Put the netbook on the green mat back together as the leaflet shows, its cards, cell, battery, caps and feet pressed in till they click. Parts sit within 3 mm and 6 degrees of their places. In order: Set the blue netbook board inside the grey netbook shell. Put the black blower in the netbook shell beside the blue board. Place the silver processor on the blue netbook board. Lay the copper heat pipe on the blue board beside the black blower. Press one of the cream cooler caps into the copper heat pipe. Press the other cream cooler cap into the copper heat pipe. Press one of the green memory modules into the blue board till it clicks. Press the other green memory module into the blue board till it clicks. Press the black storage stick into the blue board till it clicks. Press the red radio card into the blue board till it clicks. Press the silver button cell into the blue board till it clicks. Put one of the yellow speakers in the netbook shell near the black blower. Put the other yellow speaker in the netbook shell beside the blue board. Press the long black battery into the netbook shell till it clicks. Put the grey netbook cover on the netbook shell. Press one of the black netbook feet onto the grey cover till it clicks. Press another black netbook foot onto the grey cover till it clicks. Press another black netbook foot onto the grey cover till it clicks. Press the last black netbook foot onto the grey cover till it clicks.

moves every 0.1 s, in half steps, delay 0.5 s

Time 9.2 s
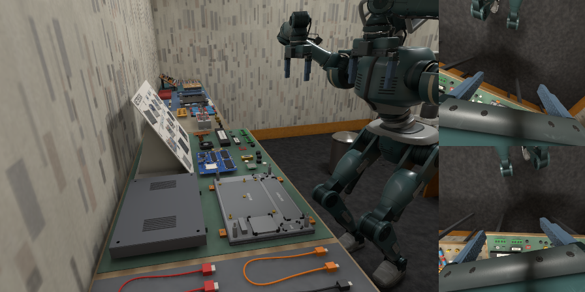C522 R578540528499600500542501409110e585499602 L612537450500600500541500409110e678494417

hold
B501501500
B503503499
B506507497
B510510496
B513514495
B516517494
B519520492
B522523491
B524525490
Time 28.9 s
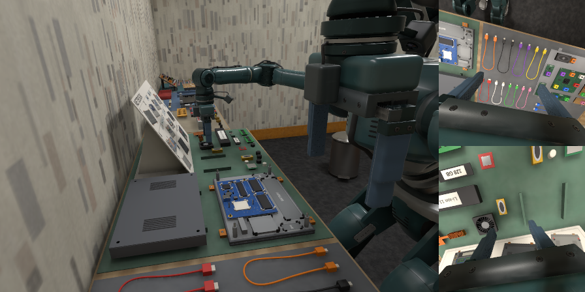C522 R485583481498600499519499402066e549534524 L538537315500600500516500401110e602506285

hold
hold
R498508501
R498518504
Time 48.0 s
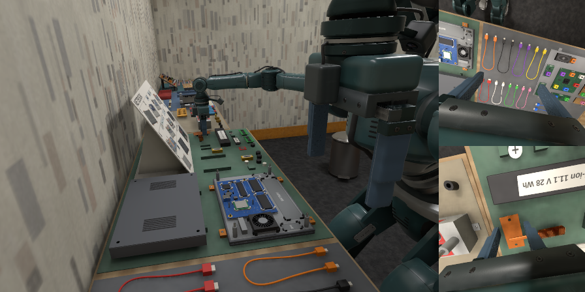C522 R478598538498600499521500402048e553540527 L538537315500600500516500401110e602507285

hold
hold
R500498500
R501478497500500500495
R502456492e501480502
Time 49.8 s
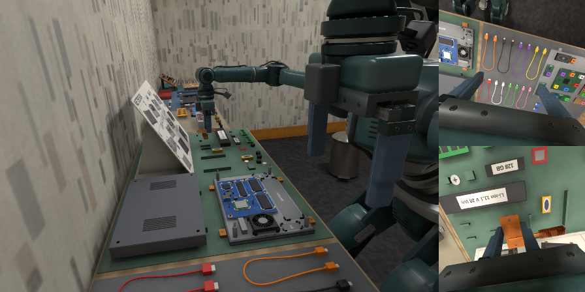C522 R486584502498600499520499402035e557536530 L538537315500600500516500401110e602507285

R527500387e453490454
R527500387e451488446
R527498387e452486441
R526498390500502500500
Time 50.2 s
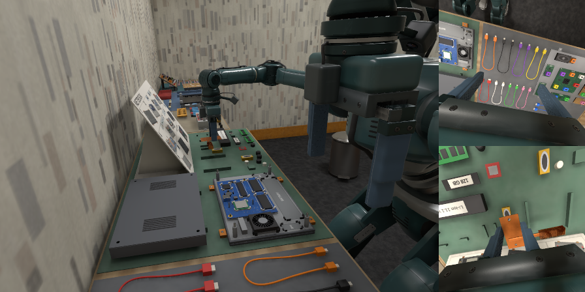C522 R492584478498600499520500402035e552534526 L538537315500600500516500401110e602507285

R525498388
R524498387
R526500385498502501500
R527500387e463492414
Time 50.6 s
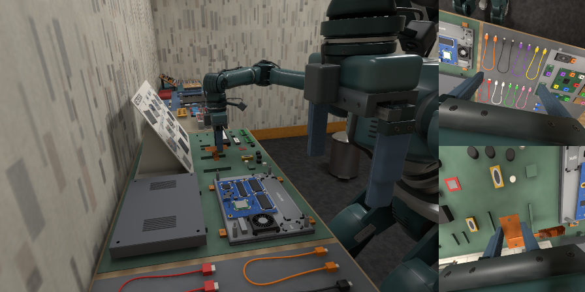C522 R497585454499600499519499402035e542532516 L538537315500600500516500401110e602506285

R527500387e468490406
R525500388e473492400
R523502389e481496400
R522506395
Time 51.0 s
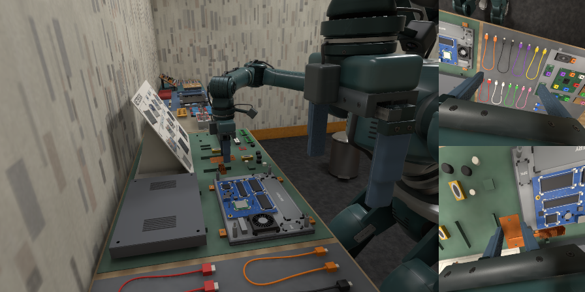C522 R503584431499600499518499402035e532531501 L538537315500600500516500401110e602507285

R522514405498502501500
R516526432
R509532463
R503524486
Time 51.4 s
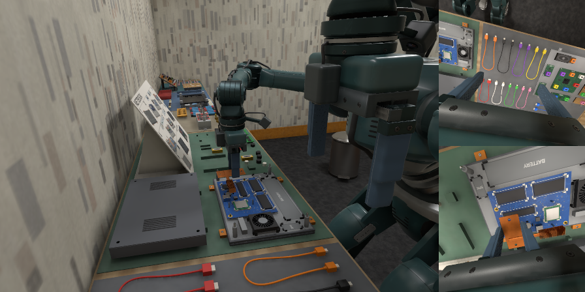C522 R509584407499600499517499401035e525529481 L538537315500600500516500401110e602506285

hold
hold
hold
R501504502
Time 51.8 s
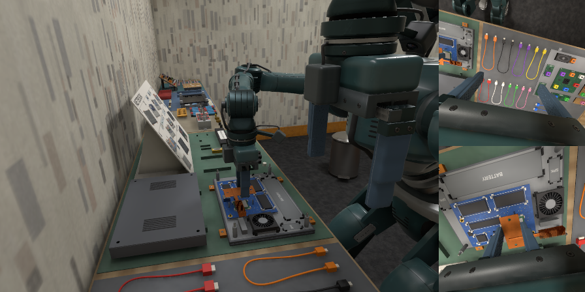C522 R513587388499600498516499401035e523531464 L538537315500600500516500401110e602506285

R501508502
R501510502
R500508500
R500506500
R500506500
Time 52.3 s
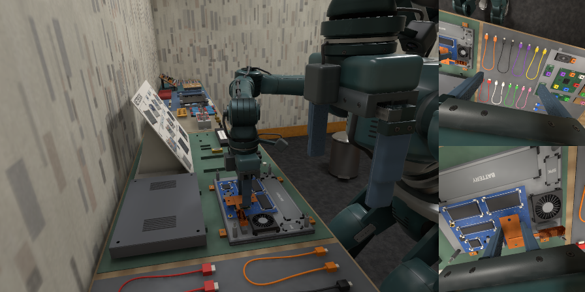C522 R514590386498600498516498401035e523532462 L538537315500600500516500401110e602506285

R500504500
R500504500
hold
hold
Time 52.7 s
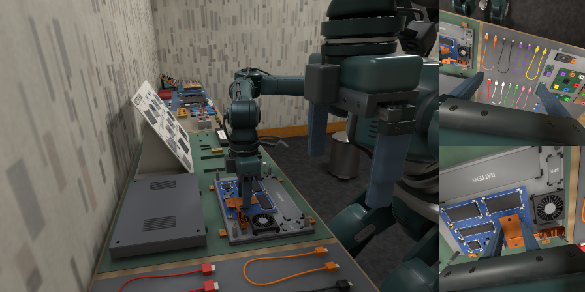C522 R514592386499600498516498401035e523533462 L538537315500600500516500401110e602506285

hold
R500500500499500498510
R500500500499500498505
R500500500500500500500
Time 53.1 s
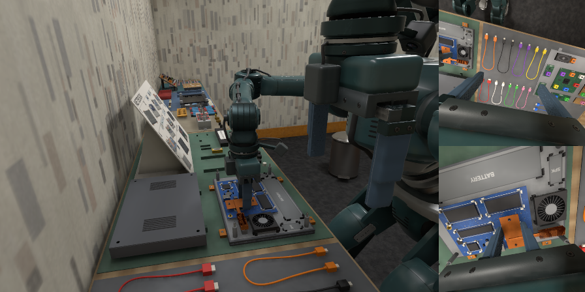C522 R514593386499600498516498401035e523534462 L538537315500600500516500401110e602506285

hold
R501490502
R501472504
R507460522500502500500
R518462553500508500500e503474553
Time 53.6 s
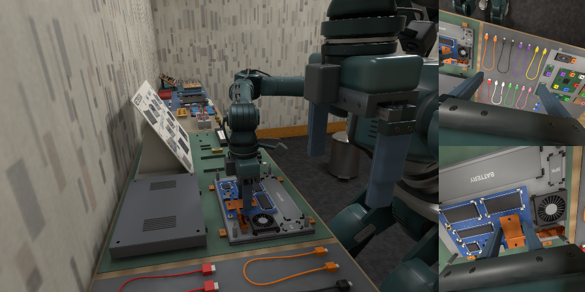C522 R514593386499600498516498401041e523534462 L538537315500600500516500401110e602506285

R526472581500516500500e507474581
R532484596500522500500
R533494602502526499500
R534498604502528499500
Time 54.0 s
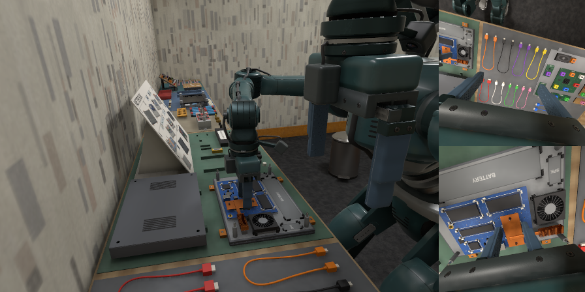C522 R514591386499600498516498401040e523533463 L538537315500600500516500401110e602506285

R534500604502528499500
R535500606502530499500
R534502604502528499500e550498599
R535502606502528499500
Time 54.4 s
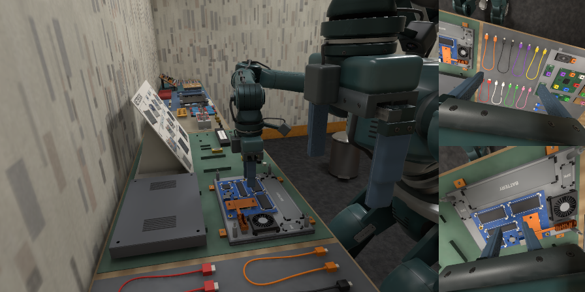C522 R519585401498600498506498400040e525528478 L538537315500600500516500401110e602507285

R534508600502524499500
R531518595500522500500
R525528575500516500500
R516538547
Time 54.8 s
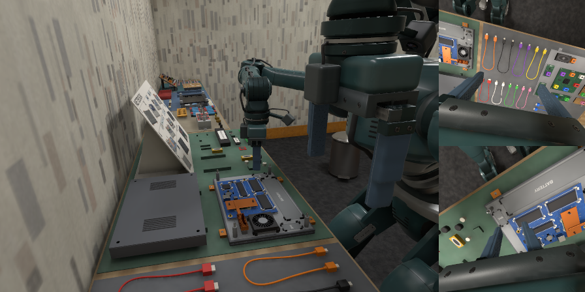C522 R526584422498600498486498401040e531529499 L538537315500600500516500401110e602507285

R509534521502502499500
R503518508
hold
hold
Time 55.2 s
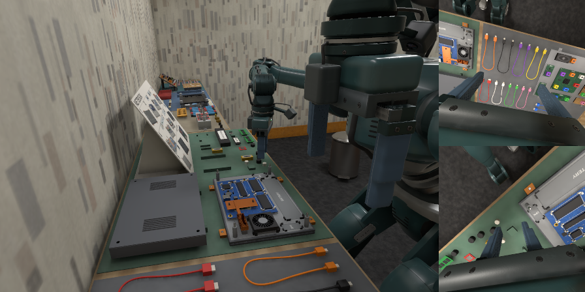C522 R532586444498600498469498405040e545531519 L538537315500600500516500401110e602507285

R499500498
R499502498500500500485
R500506500
R500512500
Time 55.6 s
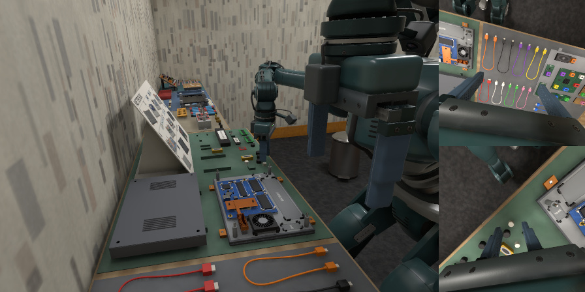C522 R534592450498600499465498406040e550534525 L538537315500600500516500401110e602507285

R500514500
R500516500
R500520500
R500522500
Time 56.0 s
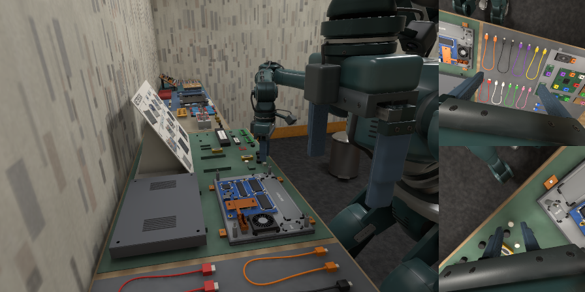C522 R534593450498600499465498406031e550534525 L538537315500600500516500401110e602506285

R500518500
R498512501
hold
hold
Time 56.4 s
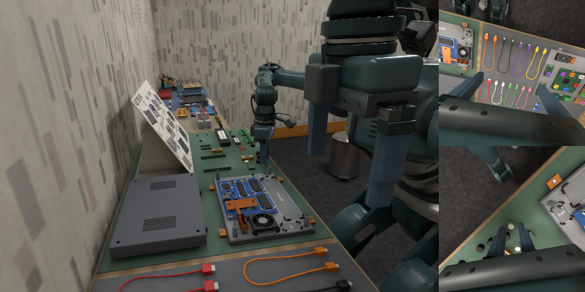C522 R534596450498600499465498406025e550536525 L538537315500600500516500401110e602506285

hold
R500500500500500500475
hold
hold
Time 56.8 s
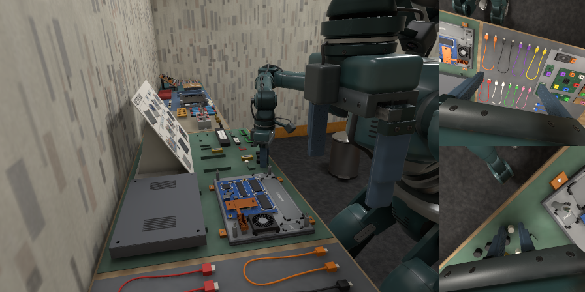C522 R534599450498600499465498406025e550537525 L538537315500600500516500401110e602506285

hold
hold
hold
R499488498
R499466496
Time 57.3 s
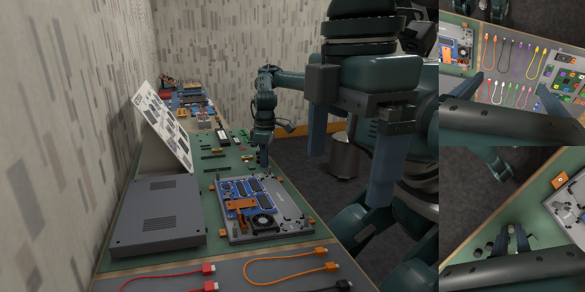C522 R534599450498600499465498406013e550537525 L538537315500600500516500401110e602506285

R490450478500496500500
R476446451500490500500e458464458
R463456424502482499500
R453472406500478500500
R451490399500476500500
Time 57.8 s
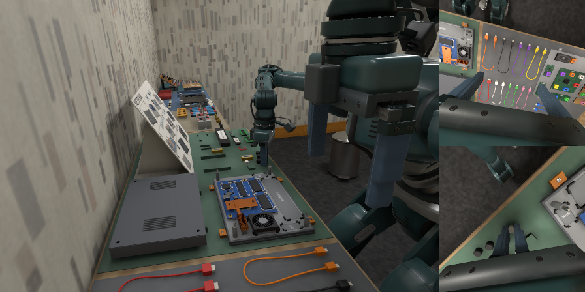C522 R534597450498600499465498406012e550537525 L538537315500600500516500401110e602507285

R450496394498474501500
R450500394498472501500
R450500394498472501500
R448502395498472501500e467500395
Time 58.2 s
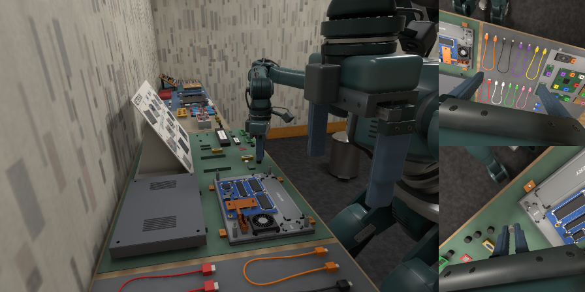C522 R529587438499600500474499404012e542531516 L538537315500600500516500401110e602507285

R449502392498472501500e475500392
R450502397498476501500e483504394
R453504402498480501500e491506394
R459508419498486501500
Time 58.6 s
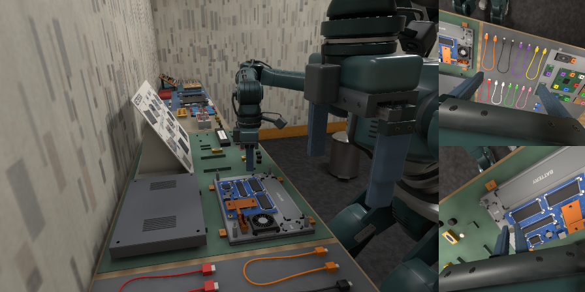C522 R519586417499600499492499400012e529530495 L538537315500600500516500401110e602507285

R472516446498492501500
R484516472
R493512490501498502500
R496504498
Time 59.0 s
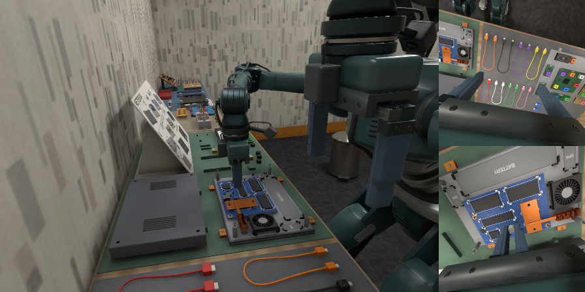C522 R508586394499600499510499401012e524530472 L538537315500600500516500401110e602506285

hold
hold
R501504502
R501508502
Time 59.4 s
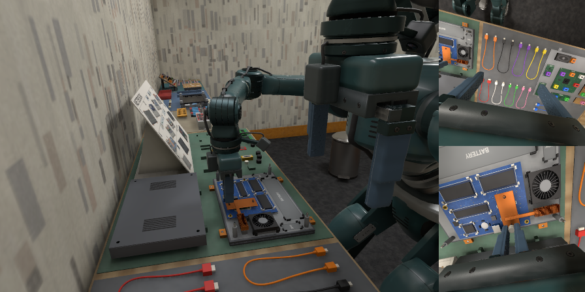C522 R504589384499600498516498401012e524532459 L538537315500600500516500401110e602507285

R499510503
R501510502
R500512500
R500514500
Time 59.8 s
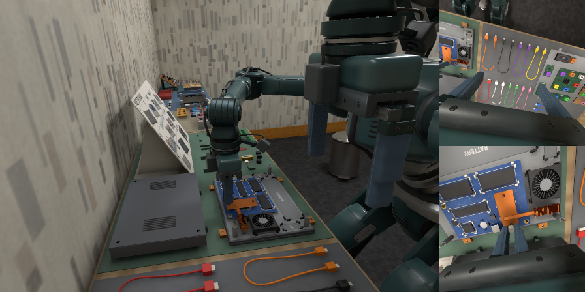C522 R504589384499600499516499401012e524532458 L538537315500600500516500401110e602507285

R500516500
R500524500
R500528500499500498500
R498532501
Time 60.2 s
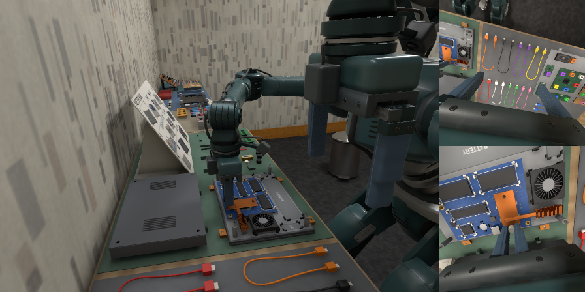C522 R504591385499600499516499401012e523533458 L538537315500600500516500401110e602507285

hold
R498530501
R498518501
R498504501
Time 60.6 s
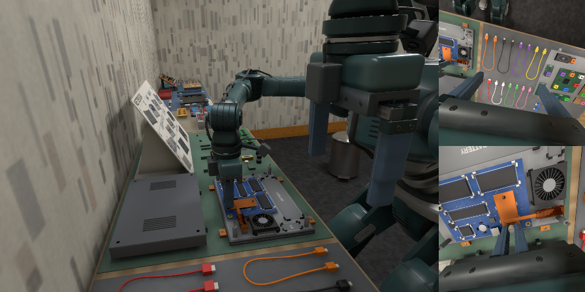C522 R504592385498600498516499401012e523534458 L539536316500600500516500401110e602506285

R500502500
hold
hold
hold
R500500500500500500513
